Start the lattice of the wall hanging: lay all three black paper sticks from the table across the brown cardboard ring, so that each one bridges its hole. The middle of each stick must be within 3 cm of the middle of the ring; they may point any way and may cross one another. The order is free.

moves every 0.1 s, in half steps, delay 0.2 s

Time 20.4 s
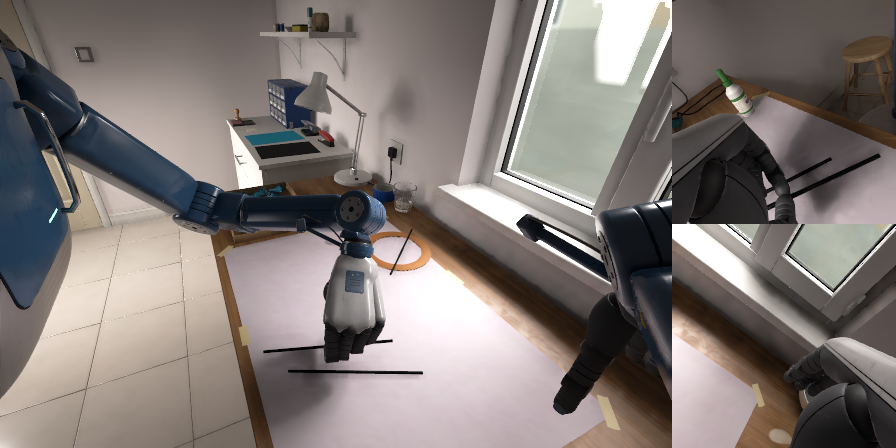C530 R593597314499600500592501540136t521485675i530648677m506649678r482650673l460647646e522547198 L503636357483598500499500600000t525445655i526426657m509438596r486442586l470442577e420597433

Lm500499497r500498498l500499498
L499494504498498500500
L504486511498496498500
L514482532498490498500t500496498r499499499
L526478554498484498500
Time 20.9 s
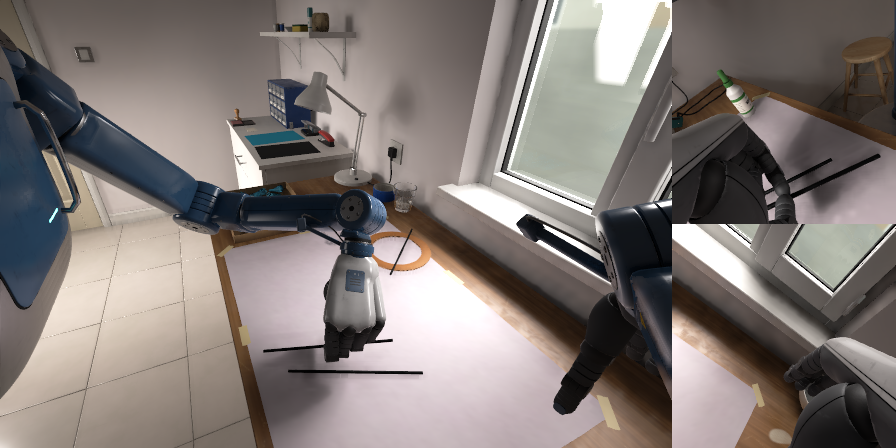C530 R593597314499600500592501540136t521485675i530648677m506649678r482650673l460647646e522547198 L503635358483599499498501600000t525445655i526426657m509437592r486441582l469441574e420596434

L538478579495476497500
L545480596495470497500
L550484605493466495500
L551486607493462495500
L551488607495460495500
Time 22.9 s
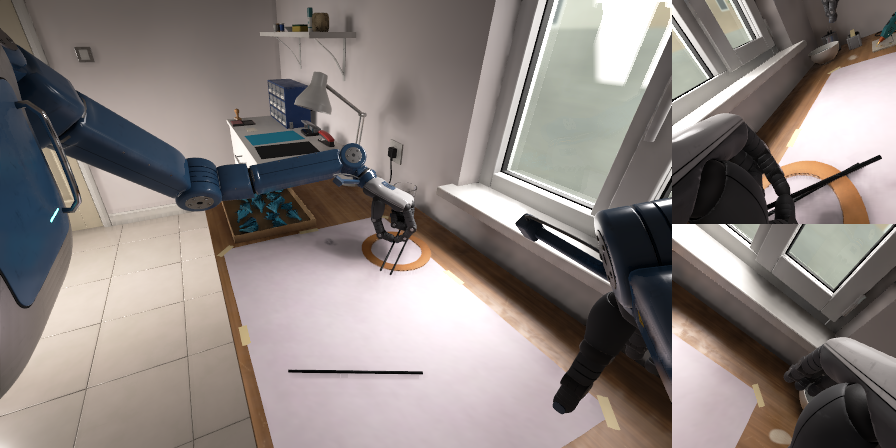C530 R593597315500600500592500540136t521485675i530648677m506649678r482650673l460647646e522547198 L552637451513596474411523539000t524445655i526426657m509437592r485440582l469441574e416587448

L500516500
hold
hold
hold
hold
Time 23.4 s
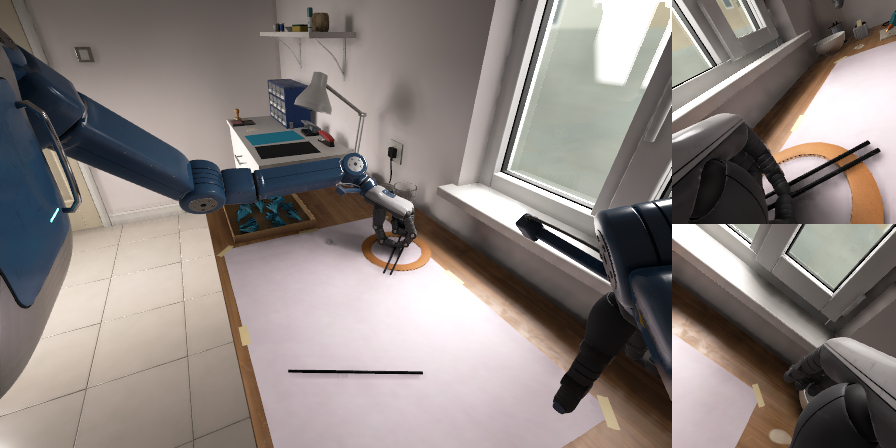C530 R593597315500600500592500540136t521485675i530648677m506649678r482650673l460647646e522547198 L553642452514596475411523539000t524445655i526426657m509437592r485440582l469441574e416588446

hold
hold
L500498498
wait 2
L498496498
hold
Lt500497498i500502499
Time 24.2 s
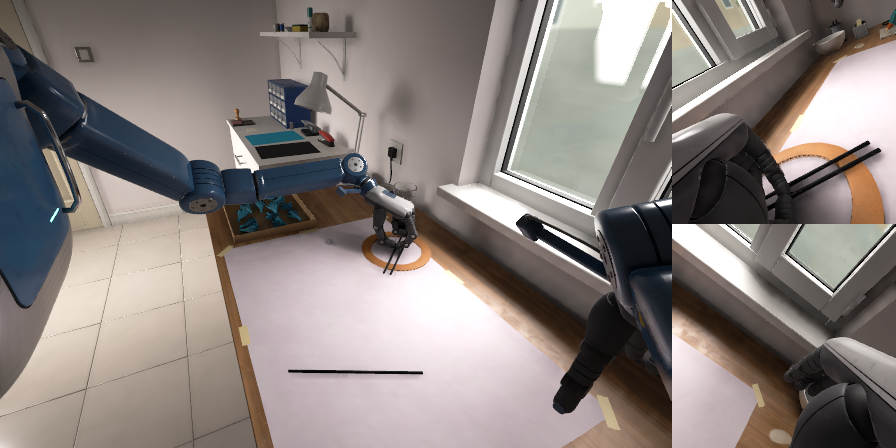C530 R593597315500600500592501540136t521485675i530648677m506649678r482650673l460647646e522547198 L553642452514596475411523539000t524445655i526426657m509437592r485440582l469441574e416588446

L498500500t500499500i500501500
Lt500501500i500499500
L498498498
L498494498t500501500i500499500
L498488500t500503500i499495500m500500503r500501503l500501502
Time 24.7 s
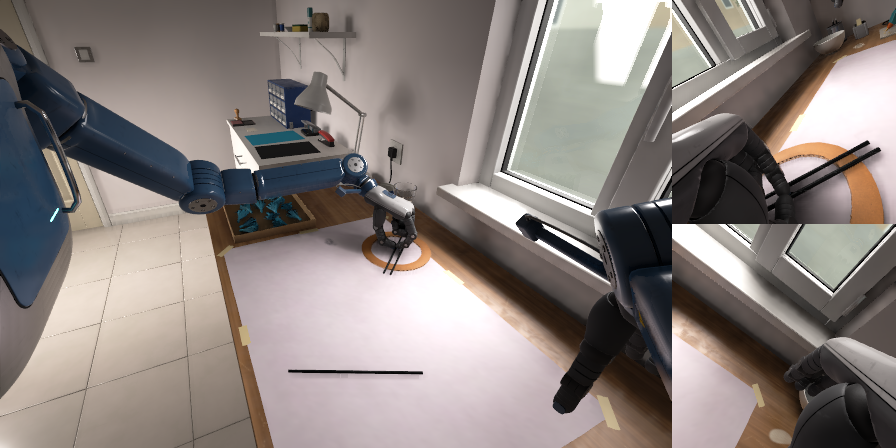C530 R593597315500600500592501540136t521485675i530648677m506649678r482650673l460647646e522547198 L553642452514596475411523539000t524446655i526425657m509437592r485440582l469441574e416588446

L498480498t500506500i499492500m500499505r500500505l501502505
L491468485t500507500i499491500m500500506r500501506l500501505
L484462466t500504500m500500506r500500505l501502506
L475460437502510502500t500501500m500500503l501502505
L469464414505522503500m500500503r500500503l501502504
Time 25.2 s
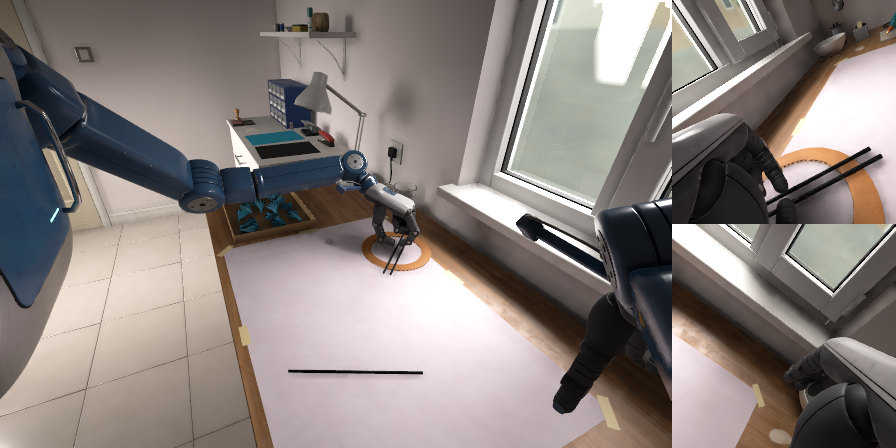C530 R593597315499600500592501540136t521485675i530648677m506649678r482650673l460647646e522547198 L553637450514596475411523539004t524452655i525416657m509437597r486441587l469443579e413589447

L466472396505530505500m500500503r500500503l501500502
L463480391505534505500l501500502
L461486389503538506500m500500503r500501502
L461488389503540506500l500500501
L461492391505540505500m500500502r500501501
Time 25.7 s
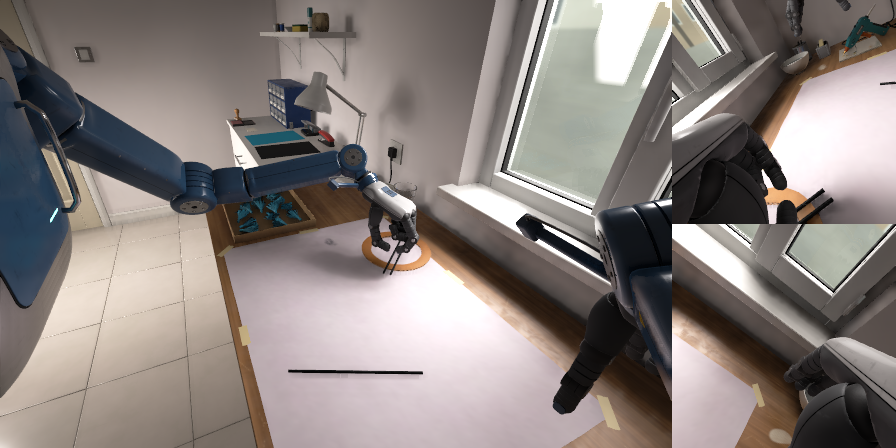C530 R593597315499600500592501540136t521485675i530648677m506649678r482650673l460647646e522547198 L543630424505597478423518561005t524453655i525415657m509437603r486441592l470445585e411590447

L463494393505540505500m500501502r500501501
L464498395505540507500
L463498393505540507500
L463500393505540507500
L461502393505540505500
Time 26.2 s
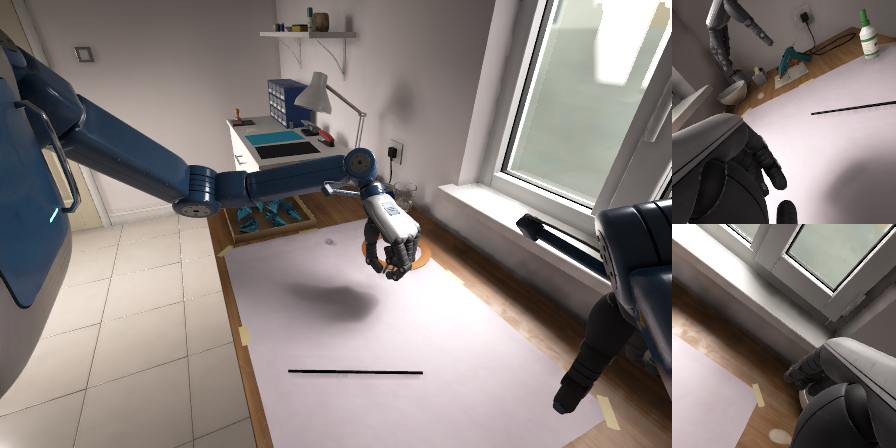C530 R593597314499600500592501540136t521485675i530648677m506649678r482650673l460647646e522547198 L534629400496599484445511583005t524453655i525415657m509438605r486443594l470445585e417591443

L461504391505540505500
L461506391505540505500
L463510389505538507500
L461516391505536507500
L462518399503532506500
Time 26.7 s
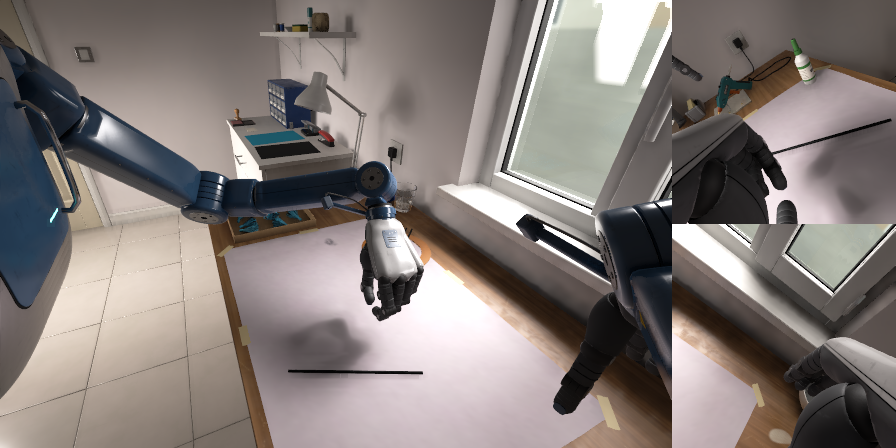C530 R593597314499600500592501540136t521485675i530648677m506649678r482650673l460647646e522547198 L524631372488599493476504597005t524453655i525415657m509438605r486443594l470445585e427592435

L467520412503528504500
L474524429502520502500
L479526449500514502500
L487522472
L494516489
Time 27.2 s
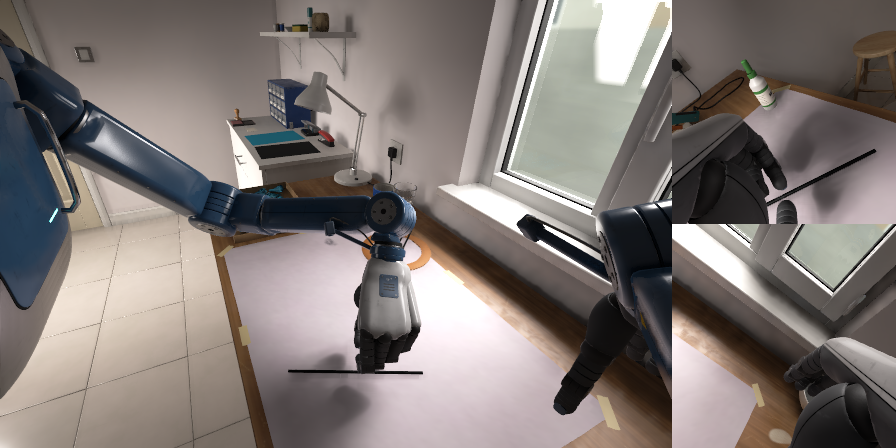C530 R593597314500600500592501540136t521485675i530648677m506649678r482650673l460647646e522547198 L516638349483599501501499600005t524453655i525415657m509438605r486443594l470445585e434595425

L497508496
hold
hold
hold
hold
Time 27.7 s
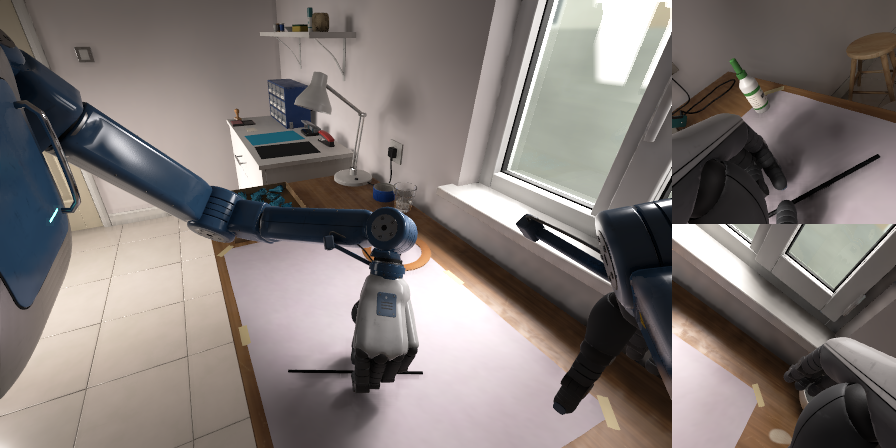C530 R593597314500600500592500540136t521485675i530648677m506649678r482650673l460647646e522547198 L515640347483598500502500600005t524453655i525415657m509438605r486443594l470445585e433596423

hold
L497498505
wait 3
L498500500
L498504500
L498508500
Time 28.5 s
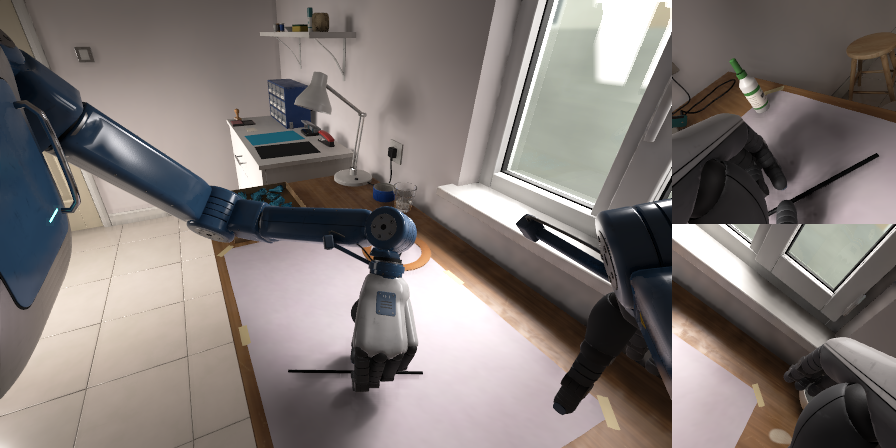C530 R593597314499600500592501540136t521485675i530648677m506649678r482650673l460647646e522547198 L515640347483598500502500600005t524453655i525415657m509438605r486443594l470445585e433596424

L498510500
L498508500
L498506500
L498504500
L496504501
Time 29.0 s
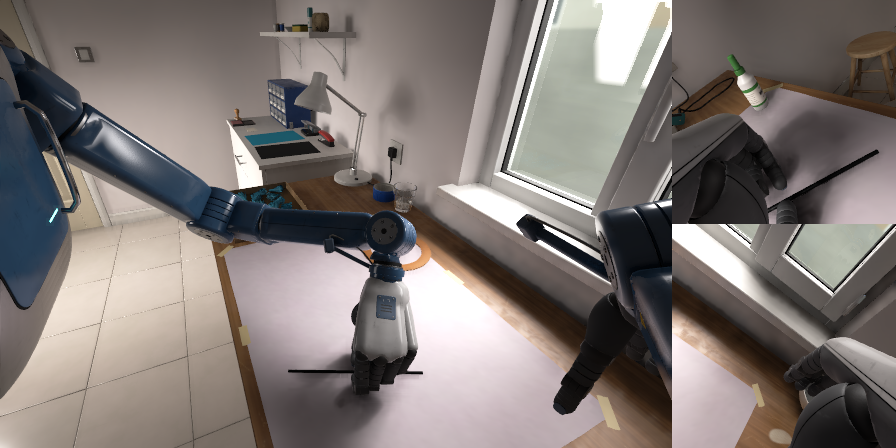C530 R593597314500600500592500540136t521485675i530648677m506649678r482650673l460647646e522547198 L515643347483598500502500600005t524453655i525415657m509438605r486443594l470445585e433596423

L496502501
L498498500
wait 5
Lt500497500i500503500
L496498501t500495500i500506500
hold
Lt500496500i501506500
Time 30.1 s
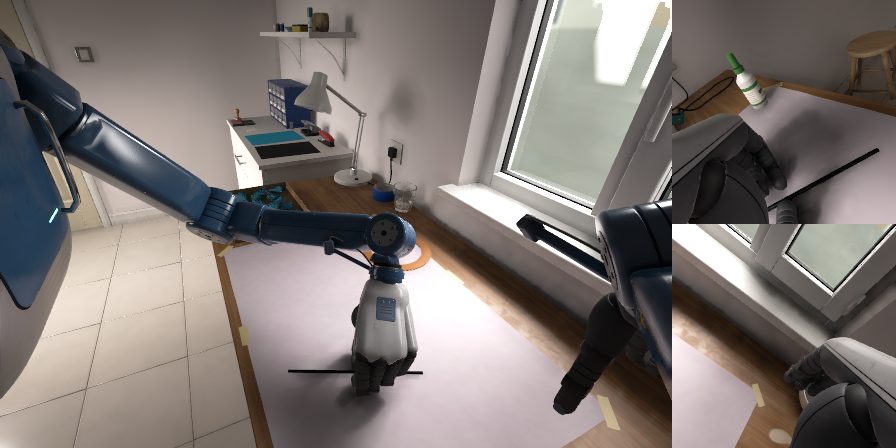C530 R593597314499600500592501540136t521485675i530648677m506649678r482650673l460647646e522547198 L515643347483598500502500600001t524450655i525417657m509438605r486443594l470445585e433597423

Lt500497500i501506500
Lt500497500i501506500
Lt500496500
Lt500496500
L498496500t500500499i500502499
